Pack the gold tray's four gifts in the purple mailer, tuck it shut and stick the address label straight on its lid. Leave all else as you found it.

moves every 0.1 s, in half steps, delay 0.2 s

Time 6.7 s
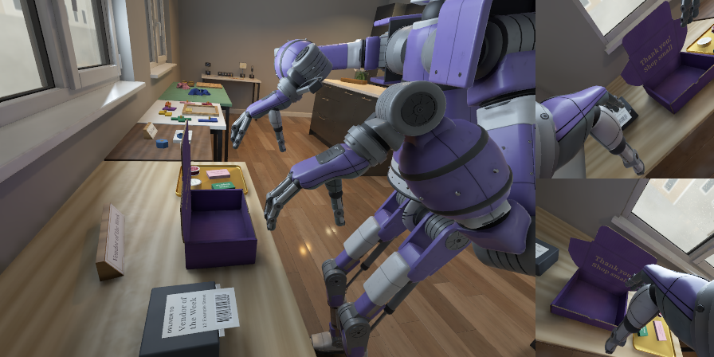C526 R503554406500600500400500496096t515488623i521606624m504606625r487607622e521505482 L525562342500600500600500504096t515512623i521394624m504394625r487393622e607559331

hold
B501499506
B504495521
B507491538
B509488550
B509488550
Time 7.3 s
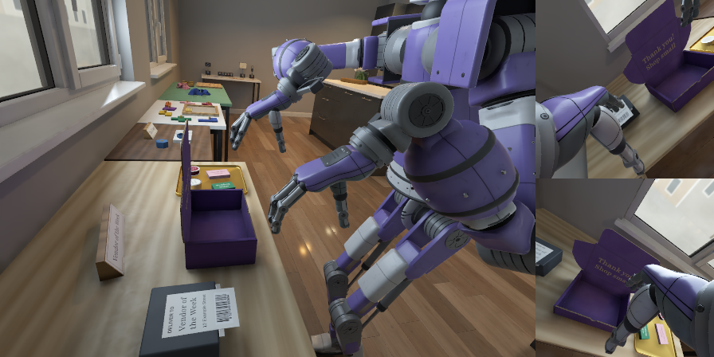C526 R502554401500600500400500490096t515488623i521606624m504606625r487607622e515505479 L528562339500600500600500510096t515512623i521394624m504394625r487393622e611559333

B507490543
B504494524
hold
hold
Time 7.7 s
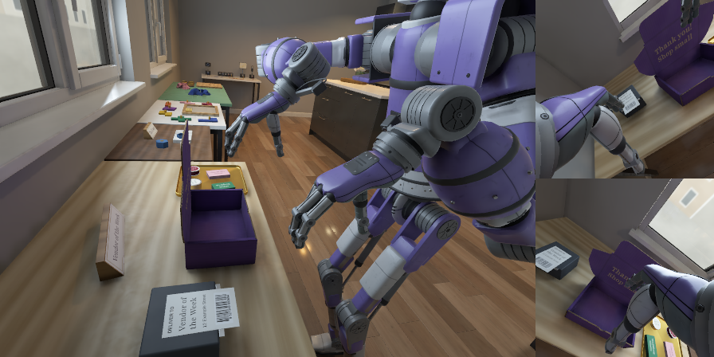C526 R501554393500600500402500478096t515488623i521606624m504606625r487607622e505505471 L535562334500600500598500522096t515512623i521394624m504394625r487393622e618559338

hold
hold
hold
R494508516500506500500t500502501i500498501m500497500r500497500
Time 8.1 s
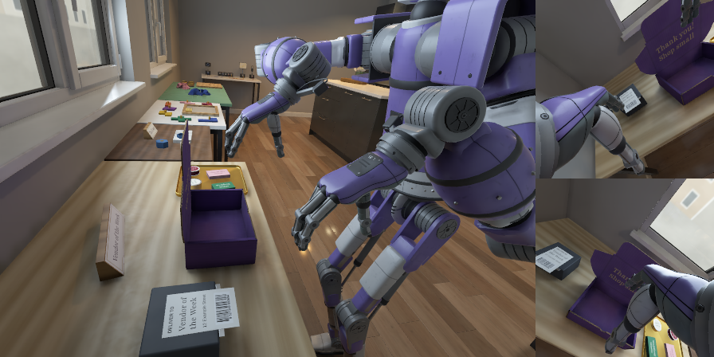C526 R501554393500600500402500479096t515488623i521606624m504606625r487607622e505505471 L535562334500600500598500522096t515512623i521394624m504394625r487393622e618559338

R486516532500514500500t500505501i500495501m500495500r500495500
R477528556500524500500t500504501m500495500r500495500
R469536576500530500500t500506501i500494500m500495500r500495500
R465542587500534500500t500503500i500497500m500499500r500496500e515516564
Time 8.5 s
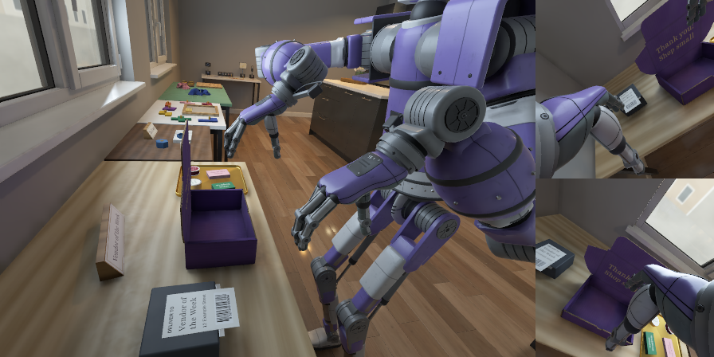C526 R499556397500600500401500486096t515492624i521601625m504602625r488602622e506506474 L535562334500600500598500521096t515512623i521394624m504394625r487393622e618559338

R463544589500538500500t500511502i500495501m500498500r500497500e517512562
R463544589500538500500t500501500i500499500m500498500e519514560
R461544591500538500500t500506501i500495501m500497500e521516558
R463544591502536500500t500514501i500491501m500495500e523514554
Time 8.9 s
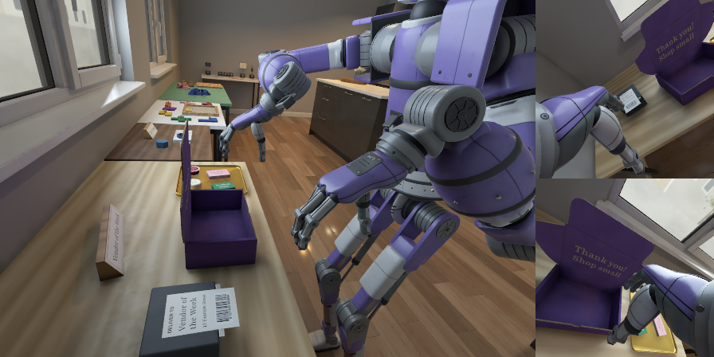C526 R492565416500600500401500512083t515499625i521596626m504599625r488598622e509510487 L535562334500600500598500521096t515512623i521394624m504394625r487393622e618558338

R463544591502538500500t500501500i500499500m500499500e525512550
R463544591500538500500t500493499i500505499e525510548
R465542587500536500500t500489498e525510542
R463542589500536502500e523508536
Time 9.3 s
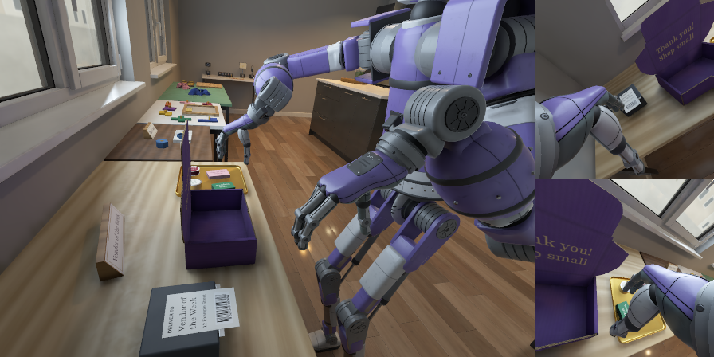C526 R483576438501600500410501543077t515503626i521593626m504596625r488598622e515514502 L535562334500600500598500521096t515512623i521394624m504394625r487393622e618559338

R461544591502538502500
R465544589500536500500
R465542589500536500500
R463542589500536500500
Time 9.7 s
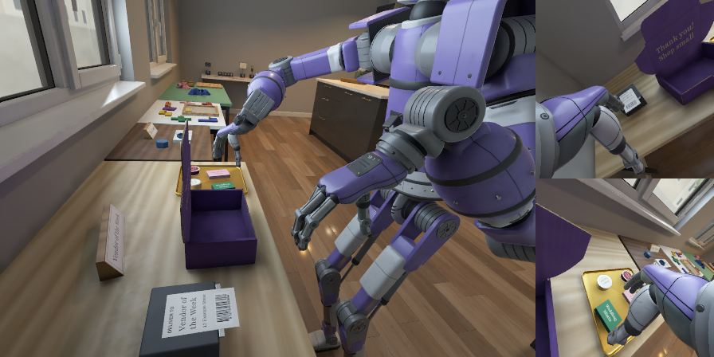C526 R476584455500600500423500563085t515497624i521596626m504597625r488598622e519515507 L535562334500600500598500521096t515512623i521394624m504394625r487393622e618559338

R463544589500536500500e510506510
R465542587502536502500e506504504
R467538580502534502500e504508500
R475530562500526500500
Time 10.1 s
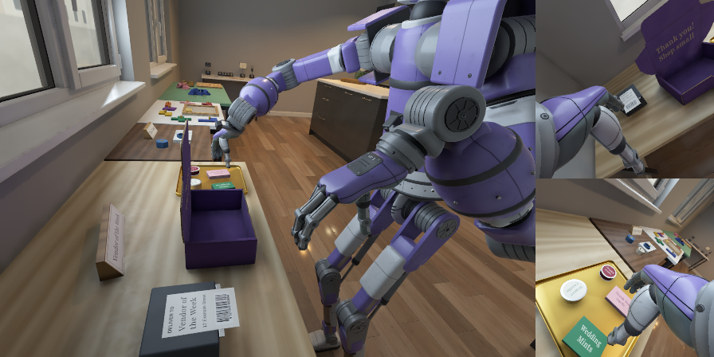C526 R467595477500600500445500584085t515496624i521596626m504597625r488598622e523517511 L535562334500600500598500522096t515512623i521394624m504394625r487393622e618558338

R483520542500516500500
R490508520500508502500
hold
hold
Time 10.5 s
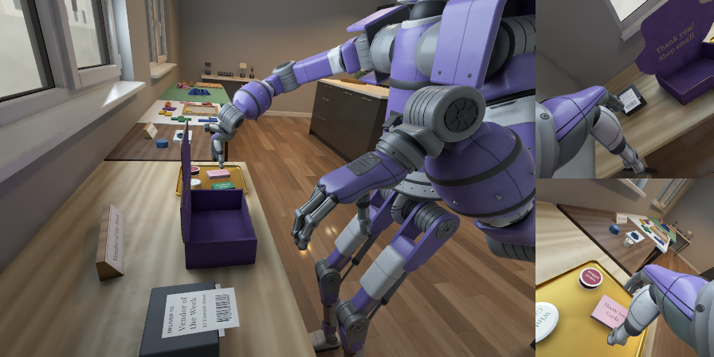C526 R463600487500600499458501591085t515496624i521596626m504597625r488598622e523519511 L535562334500600500598500522096t515512623i521394624m504394625r487393622e618559338

hold
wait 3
R500516500t500506500i500496500m500495500r500495500
R500534502500502500500
R500548502t500506500i500496500m500495500r500495500
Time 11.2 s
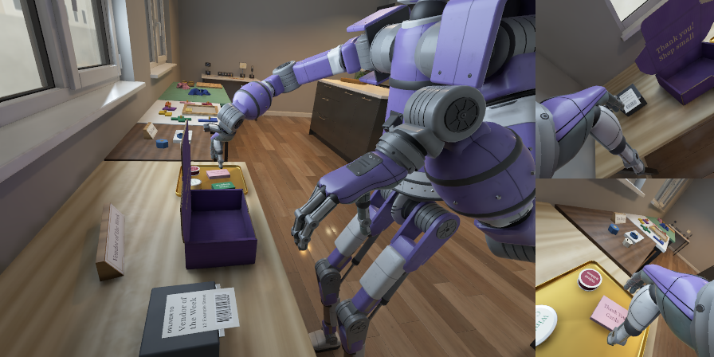C526 R463600487500600500458500591085t515496624i521596626m504597625r488598622e523519511 L535562334500600500598500522096t515512623i521394624m504394625r487393622e618559338

R498552500t500505500i500496500m500495500r500495500
R500542500t500506500i500496500m500495500r500495500
R500522500t500505500i500496500m500495500r500495500
R502510500500500500500t500505500i500496500m500495500r500495500
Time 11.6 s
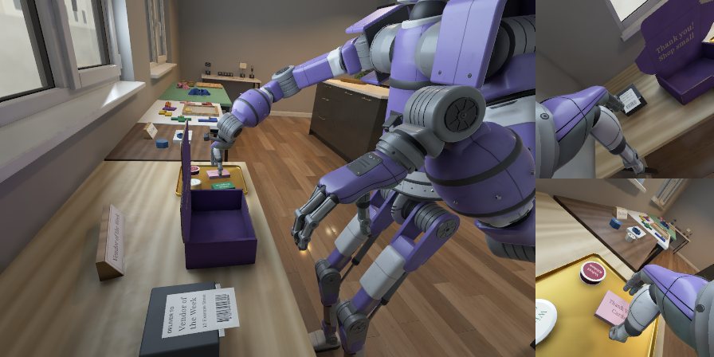C526 R463609487500600500459500591072t515504624i521591626m504590625r488591622e523524507 L535562334500600500598500522096t515512623i521394624m504394625r487393622e618559338

Rt500505500i500496500m500495500r500495500
Rt500505500i500495500m500495500r500495500
Rt500504500i500495500m500495500r500495500
Rt500504500i500495500m500495500r500495500
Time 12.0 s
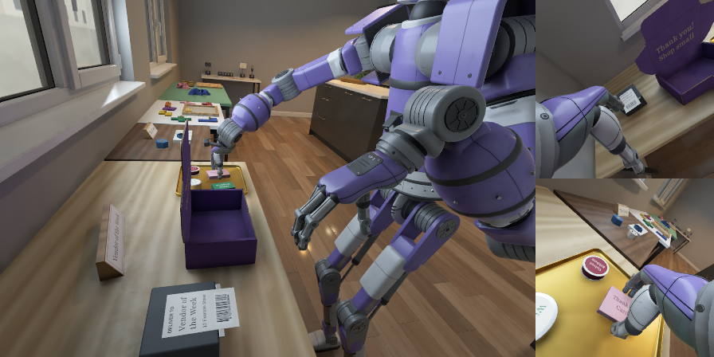C526 R463612487500600500459500591058t515511624i521585625m504583625r488584622e523526506 L535562334500600500598500521096t515512623i521394624m504394625r487393622e618559338

Rt500499500i500495500m499500500r500495500
Ri500495500m500501500r500499500
Rt500502500i500499500m500499500
R498496500t500510499i500498499m500497499r500499500
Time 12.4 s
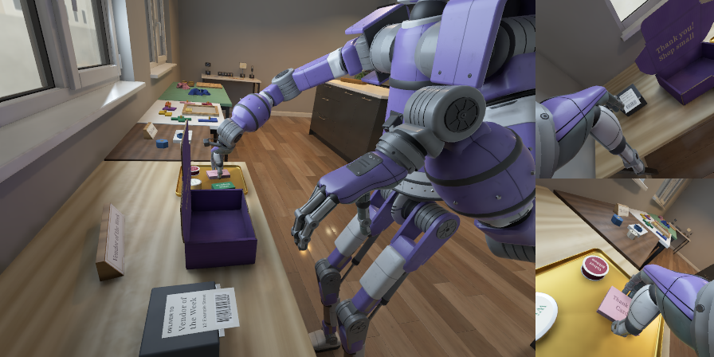C526 R463612487500600500459500591053t516512624i521580626m504580625r488579622e523526506 L535562334500600500598500522096t515512623i521394624m504394625r487393622e618559338

R500486498t500516498i500495499m500495499r500498500
R502468490500496500500t500516498i500493499e496478512
R504450478500490500500i500492499m500494499
R507440456500478500500r500497499
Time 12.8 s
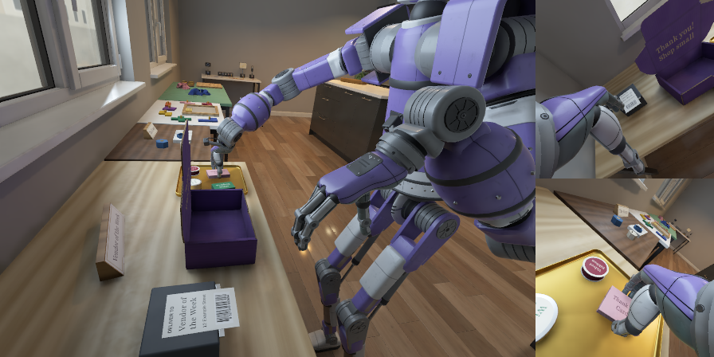C526 R463611487500600500459500591051t516513624i521579625m504579625r488579622e523525506 L535562334500600500598500522096t515512623i521394624m504394625r487393622e618559338

R513444434500468500500
R515452416500462500500
R517466406500462498500e484490482
R519472398500462498500e478492472
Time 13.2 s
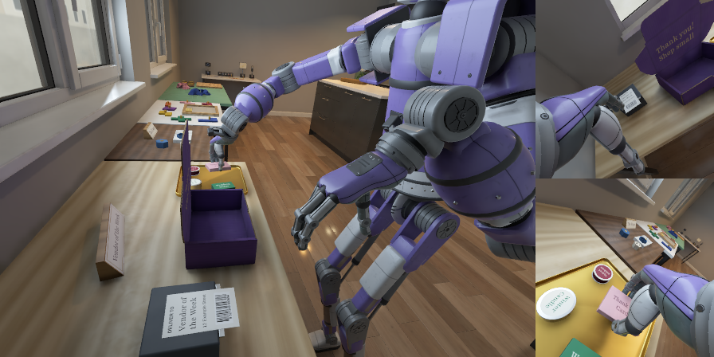C526 R465598476499600500442500582051t516514624i521579625m504579625r487579621e522519509 L535562334500600500598500522096t515512623i521394624m504394625r487393622e618559338

R519474400500462500500e480496468
R520476396500460500500e479500464
R518478396500460500500e479500458
R521490398500460500500e479504454
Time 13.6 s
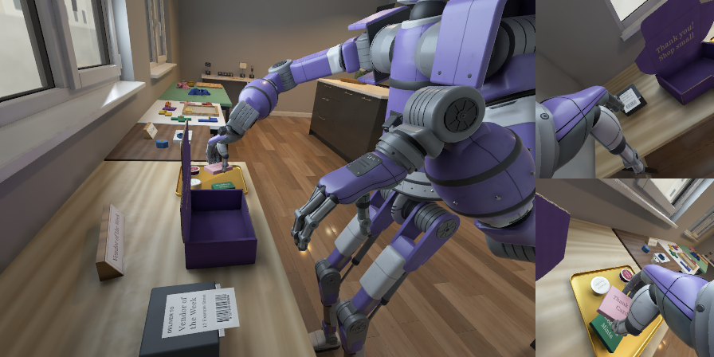C526 R468592457500600500424500565051t516514624i521579625m504579625r487578621e519518505 L535562334500600500598500522096t515512623i521394624m504394625r487393622e618559338

R520494394500460500500e481506448
R522500396500462498500e483508446
R520500396498460500500e483506444
R521506398498460500500e487508442
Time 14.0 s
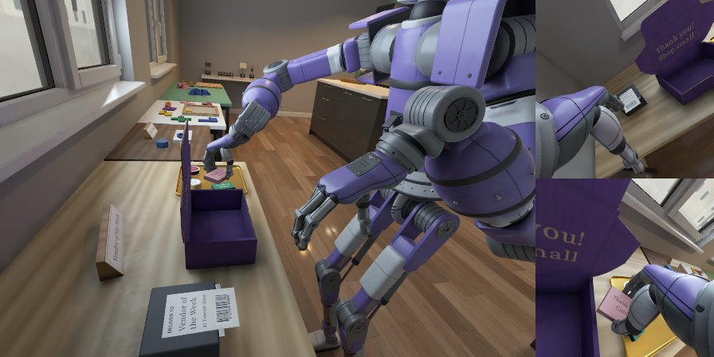C526 R473590434500600501408500539051t516514624i521579625m504579625r487578621e514519494 L535562334500600500598500522096t515512623i521394624m504394625r487393622e618559338

R521512398500460500500e489510438
R521522398500460500500e493512436
R521532402498462500500e499518434
R519536404498464500500e505518434
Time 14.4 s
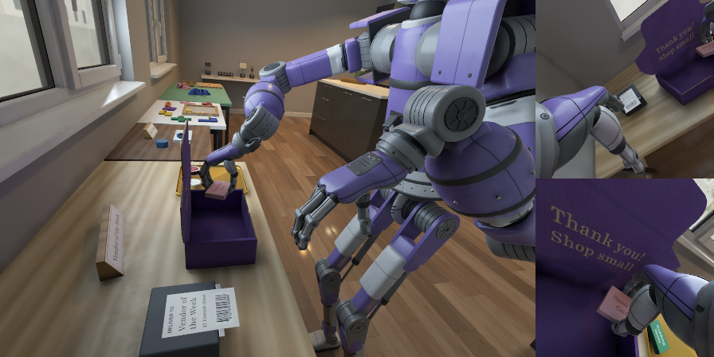C526 R477591412500600501400500510051t516514624i521579625m504579625r487578621e511520481 L535562334500600500598500522096t515512623i521394624m504394625r487393622e618559338

R517538410500470500500e509520432
R515532428500480500500e509518442
R511522450498490500500e507512458
R504510476e506506480
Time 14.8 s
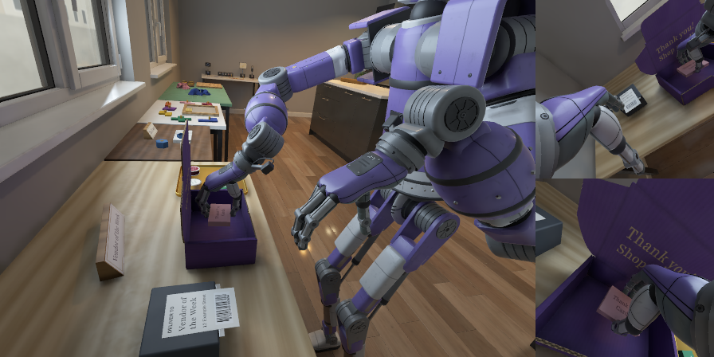C526 R481598391500600501401500483051t516514624i521579625m504579625r487578621e512524466 L535562334500600500598500522096t515512623i521394624m504394625r487393622e618558338

hold
hold
hold
hold
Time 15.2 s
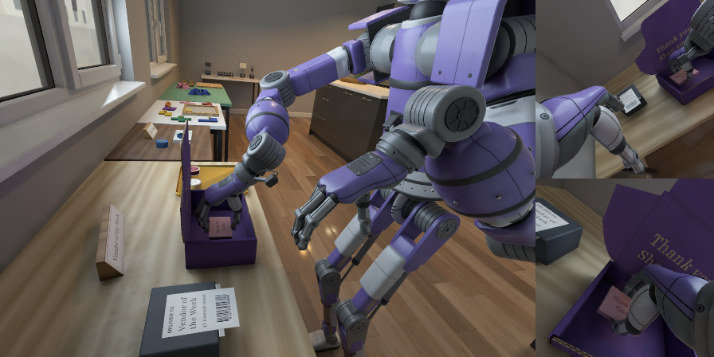C526 R483601384500600500402500479051t516514624i521579625m504579625r487578621e513526460 L535562334500600500598500521096t515512623i521394624m504394625r487393622e618558338

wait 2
R500514500
R500530500
R502544500
R500546500
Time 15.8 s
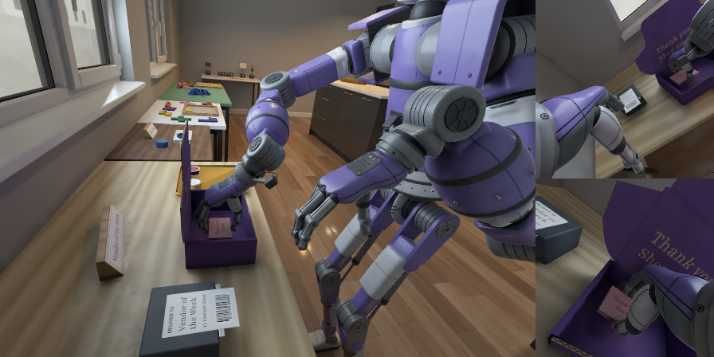C526 R483604384500600500402500479051t516514624i521579625m504579625r487578621e514528460 L535562334500600500598500522096t515512623i521394624m504394625r487393622e618559338

R500534500t499515498m501495499
R502520500
R500508500
hold
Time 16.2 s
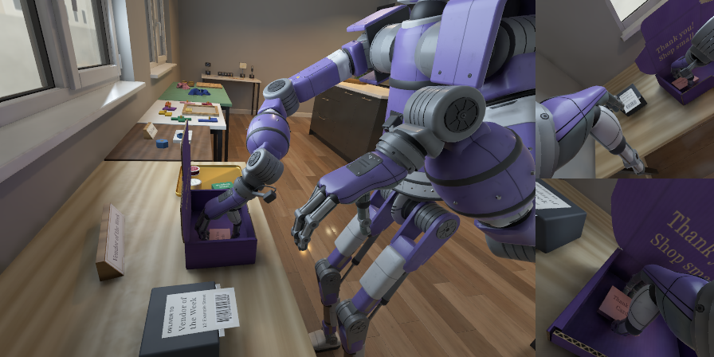C526 R483611384500600500402500479051t516514624i521579625m504579625r487579621e516531458 L535562334500600500598500522096t515512623i521394624m504394625r487393622e618559338

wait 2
Rt499508500i500496500m500497500r500499500
R500496502t501500500i500499500m500499500r500499500
R500492500t500499500i500501500m500501500r500501500
R500486500t500499500i500502500m500502500r500502500
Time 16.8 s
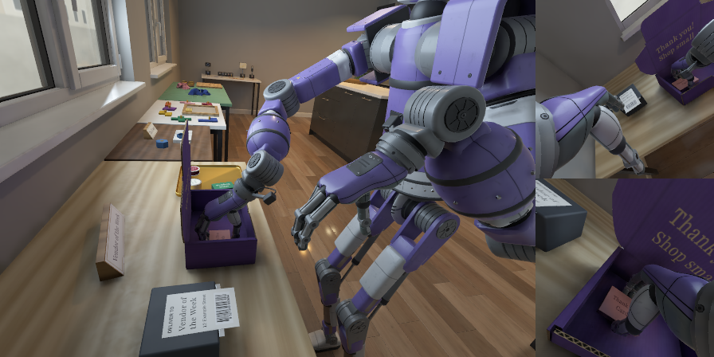C526 R483612384500600500402500479051t515513624i521579625m504579625r487579621e517532458 L535562334500600500598500522096t515512623i521394624m504394625r487393622e618559338

R500470506t500499500i500503500m500503500r500503500e486480512
R498450514t500498500i500503500m500503500r500503500e478468524
R496432528t500493500i500508500m500508500r500509500e475462542
R495424544502498500500t500488500i500513500m500513500r500514500e475458560
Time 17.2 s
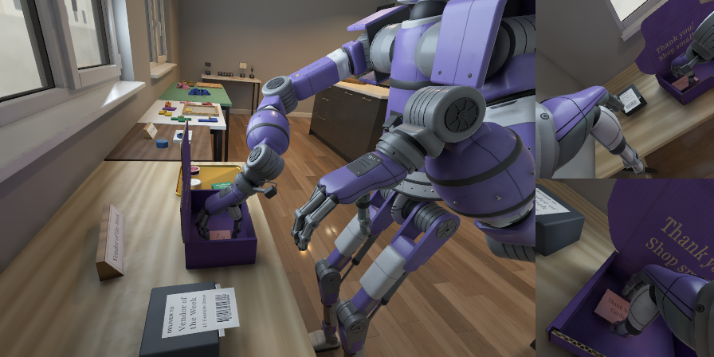C526 R483607385500600500402500479056t516511624i521582625m504581625r487581621e515530459 L535562334500600500598500521096t515512623i521394624m504394625r487393622e618559338

R491434564502496500500t499484500i500516500m500516500r500515500e481458574
R487450578500494500500t500484499i500516499m500517500r500514500e489460588
R483476590500492498500t500489498e501470594
R477494602500490498500r500507500e509474600
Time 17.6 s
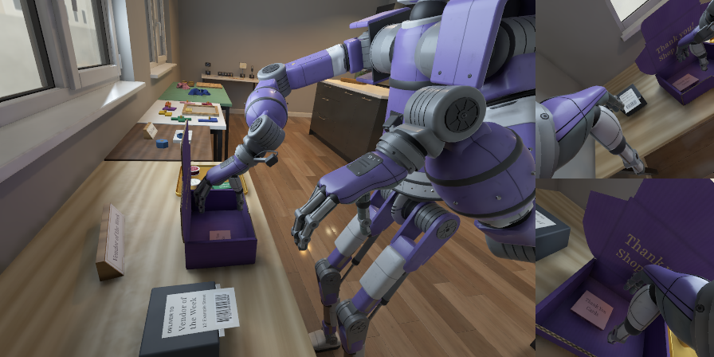C526 R481592396499600500403499477088t515495625i521599625m504598626r487597622e510521472 L535562334500600500598500521096t515512623i521394624m504394625r487393622e618559338

R475498602500488500500e517474598
R476500606500488500500e525472596
R478500604500488500500r500501500e529472588
R478500604500488498500e533472582
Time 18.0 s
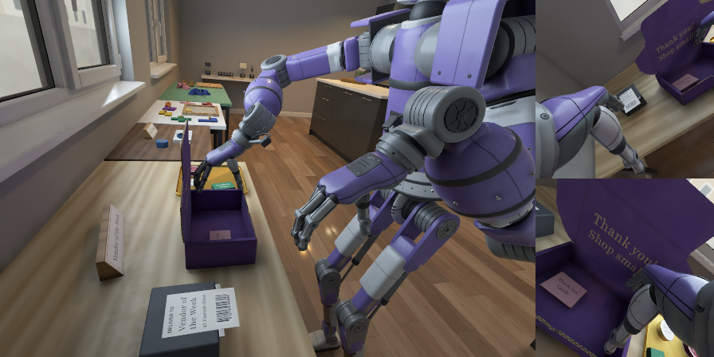C526 R477590418500600500405500469096t515487623i521606624m504606625r487606622e512515493 L535562334500600500598500521096t515512623i521394624m504394625r487393622e618559338

R481506602500488498500e537476573
R485512600500490500500e539478565
R499530594500490500500
R509540586500490500500
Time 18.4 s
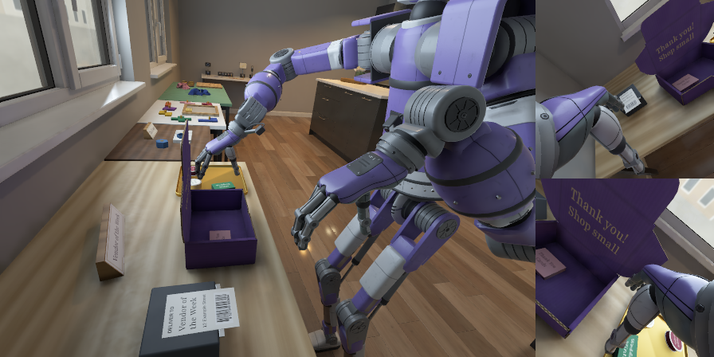C526 R472591440500600500408500461096t515487623i521606624m504606625r487607622e519509511 L535562334500600500598500521096t515512623i521394624m504394625r487393622e618559338

R513538564500492500500
R511528542502494500500
R504514518
R502506506500500500500
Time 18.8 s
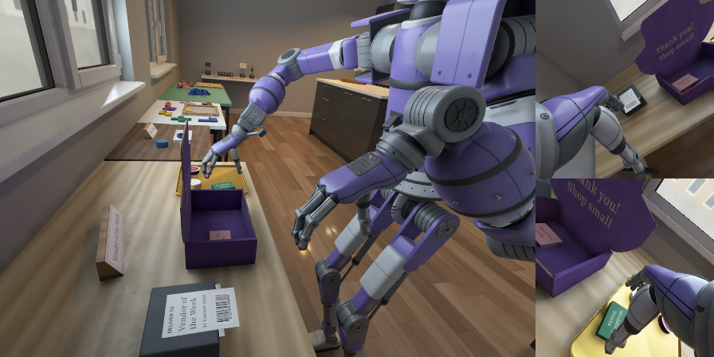C526 R474598457500600500411500455096t515487623i521606624m504606625r487607622e527508521 L535562334500600500598500521096t515512623i521394624m504394625r487393622e618559338

hold
hold
hold
hold
hold
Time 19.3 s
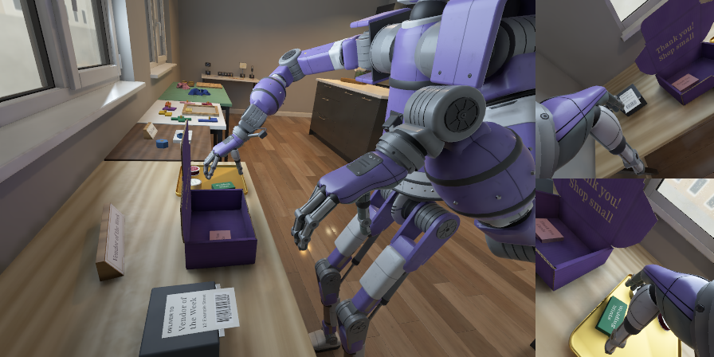C526 R474600458500600500411500454096t515487623i521606624m504606625r487607622e529509522 L535562334500600500598500522096t515512623i521394624m504394625r487393622e618559338

R498514500t500510502i500495501m500495500r500495500
R498530500500502500500
R500544500t500508501i500494501m500495500r500495500
R500552498t500504500i500495500m500495500r500495500
R500542500t500503500i500495500m500495500r500495500
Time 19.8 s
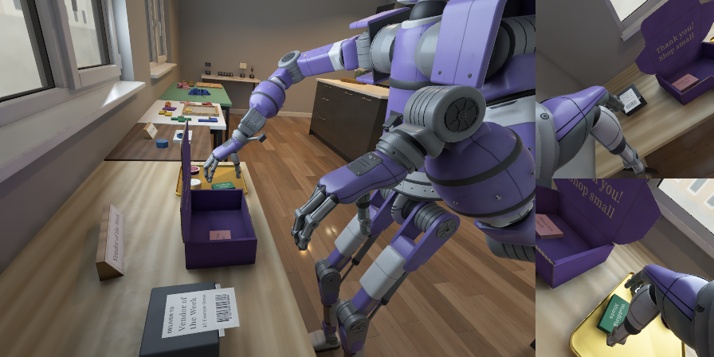C526 R474604458500600500411500455090t515496625i521600625m504601625r487602622e528511521 L535562334500600500598500522096t515512623i521394624m504394625r487393622e618559338

R500526500t500504500i500496500m500495500r500495500
R500514500t500504500i500496500m500495500r500495500
Rt500504500i500496500m500495500r500495500
Rt500504500i500496500m500495500r500495500
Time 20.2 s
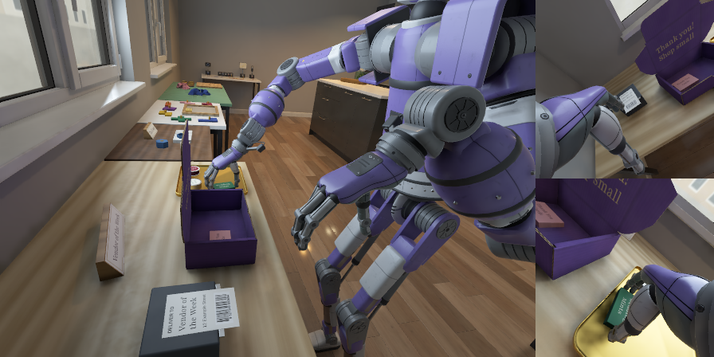C526 R474612458500600500411500455078t515501625i521593626m504594625r487595622e528517518 L535562334500600500598500521096t515512623i521394624m504394625r487393622e618559338

Rt500504500i500496500m500495500r500495500
Rt500499500i500501500m500499500r500495500
Rt500505500i500498500r500496500
R500498500t500512500i500495500m500498499r500499500
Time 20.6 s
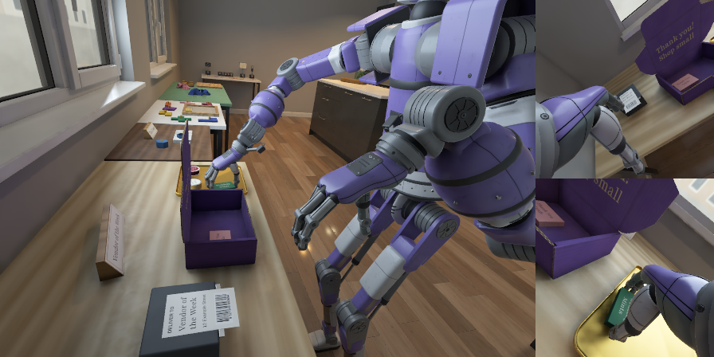C526 R474612458500600500411500455073t516503624i521590625m504590625r487590622e528517518 L535562334500600500598500521096t515512623i521394624m504394625r487393622e618559338

R500494500t500516500i500492500m500496499r500498500
R498480498500502500500m500496500e496482504
R498462496t500515499i500491500m500495500r500497500
R496438484500504500500
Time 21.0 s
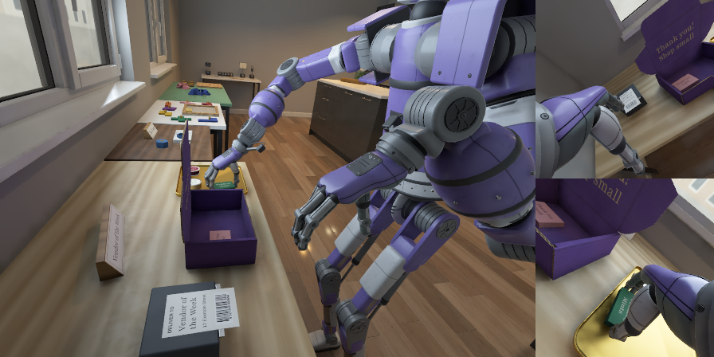C526 R474611458500600500411500455070t516505625i521590625m504590625r487589622e528517518 L535562334500600500598500522096t515512623i521394624m504394625r487393622e618559338

R494426468500508500500t500515500m500495500r501497500
R489426446500512500500
R489438426500512500500e465484464
R495456408500512500500e455498447
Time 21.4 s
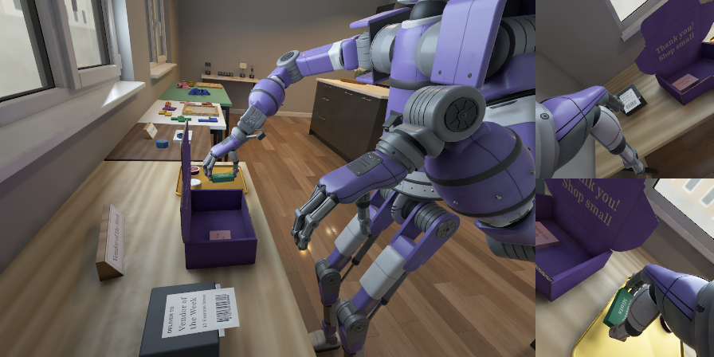C526 R472596451500600500408500461070t516505624i521589625m504589625r488587621e526510519 L535562334500600500598500522096t515512623i521394624m504394625r487393622e618559338

R505480402502514498500r500498500e455514433
R515500398500514498500e459528423
R516502396500512502500e465530415
R521510398500512500500e471532410
